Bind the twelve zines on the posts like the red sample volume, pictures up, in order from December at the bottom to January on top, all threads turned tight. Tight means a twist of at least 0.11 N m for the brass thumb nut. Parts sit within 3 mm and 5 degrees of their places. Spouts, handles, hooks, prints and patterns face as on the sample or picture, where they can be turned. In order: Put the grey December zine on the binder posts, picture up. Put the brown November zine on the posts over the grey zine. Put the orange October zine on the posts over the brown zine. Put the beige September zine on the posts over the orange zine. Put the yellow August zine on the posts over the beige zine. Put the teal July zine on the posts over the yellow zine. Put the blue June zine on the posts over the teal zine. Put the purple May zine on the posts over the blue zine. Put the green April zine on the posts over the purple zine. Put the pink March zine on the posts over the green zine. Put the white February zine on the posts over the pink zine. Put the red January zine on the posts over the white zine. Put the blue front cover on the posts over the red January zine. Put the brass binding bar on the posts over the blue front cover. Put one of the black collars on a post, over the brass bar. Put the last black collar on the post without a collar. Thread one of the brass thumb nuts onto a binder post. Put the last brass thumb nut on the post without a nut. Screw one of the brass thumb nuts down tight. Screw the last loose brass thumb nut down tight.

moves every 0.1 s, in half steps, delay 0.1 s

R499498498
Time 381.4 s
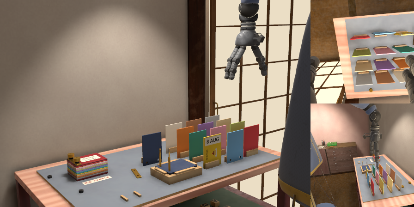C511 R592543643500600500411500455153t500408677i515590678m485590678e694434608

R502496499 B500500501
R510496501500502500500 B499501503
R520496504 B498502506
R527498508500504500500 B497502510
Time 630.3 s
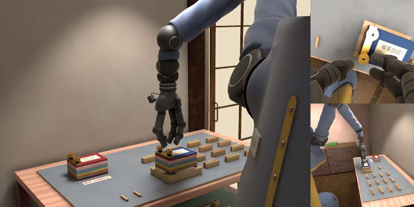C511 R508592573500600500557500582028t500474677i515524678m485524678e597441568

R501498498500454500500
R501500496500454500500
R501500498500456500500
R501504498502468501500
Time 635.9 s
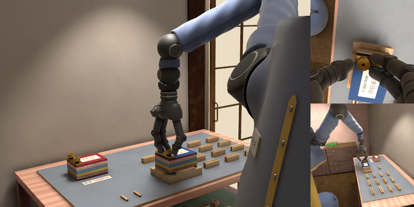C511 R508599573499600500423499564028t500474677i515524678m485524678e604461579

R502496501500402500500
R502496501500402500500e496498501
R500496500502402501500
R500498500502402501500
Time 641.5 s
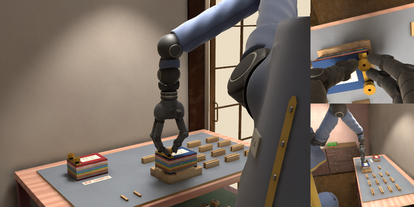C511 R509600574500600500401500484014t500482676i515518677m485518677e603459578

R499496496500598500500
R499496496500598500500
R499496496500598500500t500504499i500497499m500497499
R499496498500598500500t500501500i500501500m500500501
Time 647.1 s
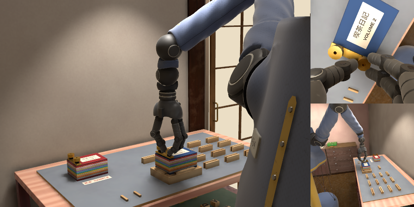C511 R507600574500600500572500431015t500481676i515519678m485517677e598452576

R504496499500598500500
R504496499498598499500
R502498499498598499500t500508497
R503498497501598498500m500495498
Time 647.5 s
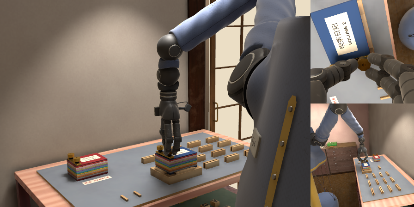C511 R508600574500600500510500400015t500481676i515519678m485517677e600454577

R503496497501596498500
R503496497500596500500
R503496497500598500500e510520509
R503496497500598500500
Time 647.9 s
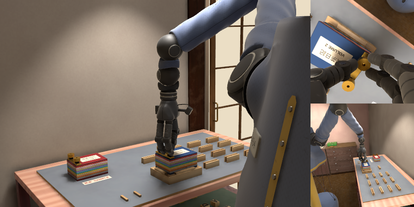C511 R508600574500600500442500418015t500481676i515519678m485517677e601456578

R501498496500596500500
R499496496500596500500
R499496496500598500500
R499498496500598500500
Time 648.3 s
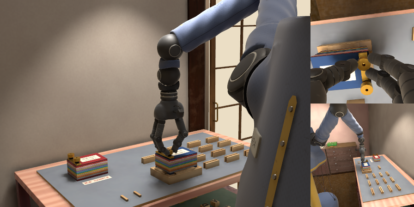C511 R509600574500600500403500475015t500481676i515519678m485517677e602458579

R501496496500598500500
R499496496499596502500
R499498496499596502500t500507498i500495499
R499496496498598499500t500503499i500498499m500498499e503518509
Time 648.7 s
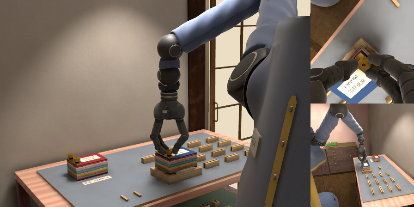C511 R509600573500600500410499544015t500481676i515519678m485517677e604460579

R499496496498596499500t500499500i500501500m500501500
R499498498500570500500t500498500i500502500m500502500
Rt500497500i500503500m500503500
Rt500496500i500504500m500504500
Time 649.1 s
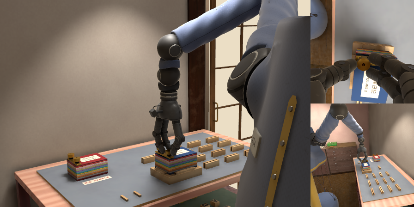C511 R508600573500600500441500581020t500478677i515521678m485519677e604462580

R499496498500500500500
Ri500502500m500503500
R501498498t500499500
R502498499500472500500t500499500m500502501
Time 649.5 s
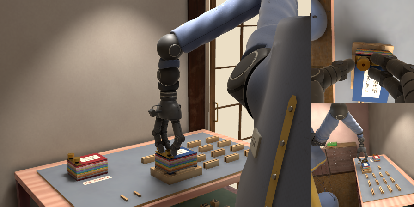C511 R508600573500600500441500581026t500475677i515524678m485522677e604462580

R502496499500432500500
R502496499502408501500
R502496499502400501500m500501500
R500496500500400500500e496496499
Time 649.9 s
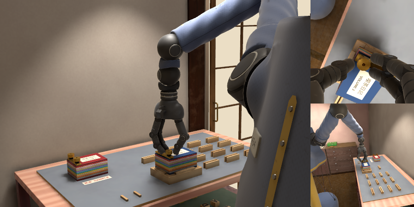C511 R509600573500600500406500535027t500474677i515524678m485524678e604460579

R500496500500400500500
R500498500500402500500
R500496500502402501500
R500496500502400501500
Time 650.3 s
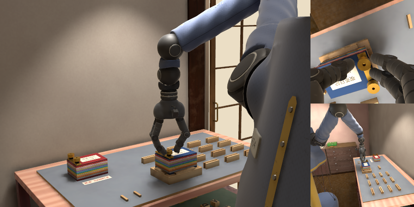C511 R508600574500600500406500465028t500474677i515524678m485524678e603458578

R500496500500400500500
R498496499500402500500
R498496499500402500500e493498502
R500496500502400501500
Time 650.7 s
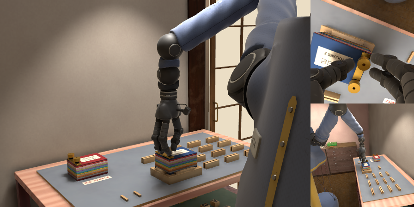C511 R508599574500600500453500412028t500474677i515524678m485525678e601455577

R498498499502400501500
R499498498500402500500
R499498498500402500500
R499496498500400500500
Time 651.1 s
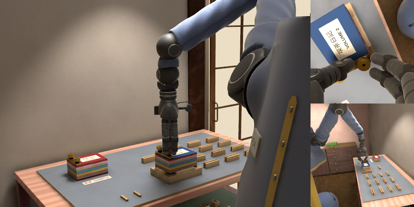C511 R508599574500600500523500403028t500474677i515524678m485525678e599453576

R499496498502400501500
R499498496502400501500
R499498496499402502500
R499498496499402502500e494500500
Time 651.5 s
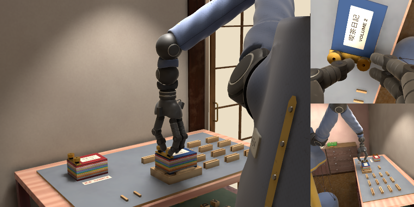C511 R507599574500600500582500443028t500474677i515524678m485525678e598450575

R499498496500400500500
R501500496502400501500
R501500496502400501500
R501498496500402500500
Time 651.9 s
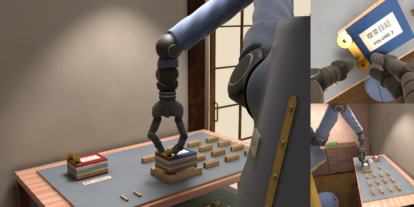C511 R507600574500600500599500512028t500474677i515524678m485525678e596448574

R502498494500402500500
R501498496500400500500
R503498497499400502500t500506500i500495500m500495500
R503498497499402502500e498498499
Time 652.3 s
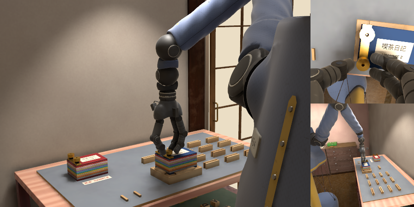C511 R507600573500600500567500575026t500475677i515523678m485524678e594446573

R503498497502404501500m500495500
R503498497502434501500t500501500i500500499m500499500
R501498498500474500500t500504498i500499499m500498499
R501498498500526500500t500508496i500496498m500496498
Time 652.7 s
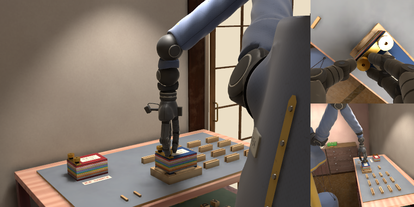C511 R508600573500600500526500597019t500479677i515520677m485520678e594445572

R500498500500570500500i500495499m500495498
R500496500500594500500t500508497i500495499
R500496500498600499500t500508498i500495499m500496499
R500496500500600500500t500509497i500494498m500495499
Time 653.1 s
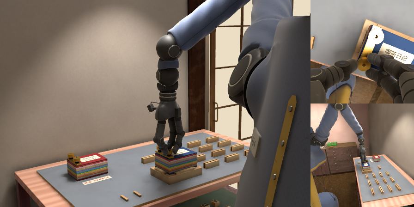C511 R507600573500600500575500566014t500481676i515518677m485517677e594447573

R500496500500600500500
R500496500500600500500t500510496i500493498m500494498e509520511
R502498501500600500500
R502498501500600500500
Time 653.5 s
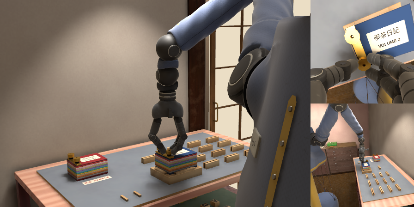C511 R507600574500600500600500499013t500482676i515517677m485516677e597450575

R502496501500598500500
R502498501498598499500
R502498499498600499500
R504496499501600498500
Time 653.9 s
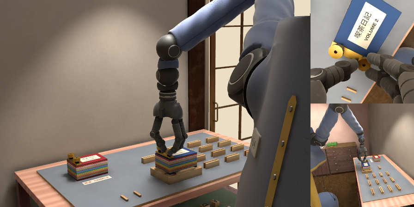C511 R507600574500600500568500427013t500482676i515517677m485516677e598452576

R504496499501600498500t500509497m500496499
R502498499500598500500
R502498499500600500500e510520509
R503496497500600500500
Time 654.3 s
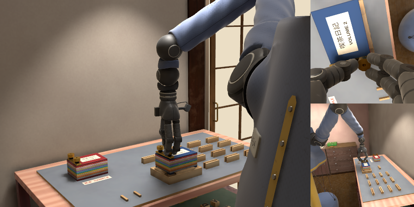C511 R508600574500600500502500400013t500482676i515517677m485517677e600454577

R503498497500600500500
R501498496500598500500t500508497i500494498
R501496496498598499500
R501498496498600499500m500497499
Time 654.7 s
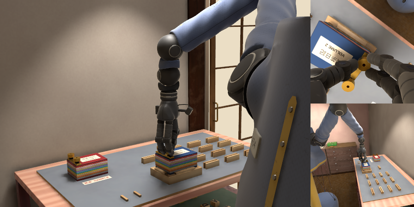C511 R508600574500600500436500423013t500482676i515517677m485517677e601456577

R501498496500600500500
R501496496500600500500
R499498496500598500500e505522512
R499498496500598500500
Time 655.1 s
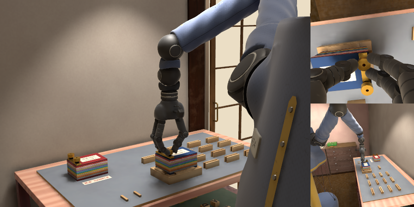C511 R509600574500600500403500476013t500482676i515517677m485517677e603459578

R499498496500600500500t500507498
R499498496500600500500
R499496496500600500500t500505498i500496498m500498499
R499498498498600499500t500501500i500499500m500499500
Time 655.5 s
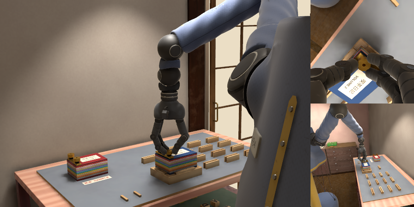C511 R509600573500600500411500546014t500481676i515517677m485517677e604461579

R499498498498594499500t500499500i500501500m500501500
R499498498500562500500t500498500i500503500m500503500
R499498498502526501500t500497499i500504500m500504500
Rt500497499i500504500m500505500
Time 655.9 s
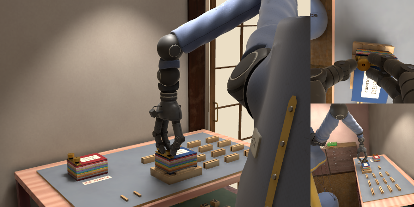C511 R508600573500600500442500581019t500479676i515520677m485519677e604462580

R501496498500500500500t500497499
Rt500498500
R501498498500494500500t500498500i500502500m500502500
R501498498500464500500t500498501m500502501
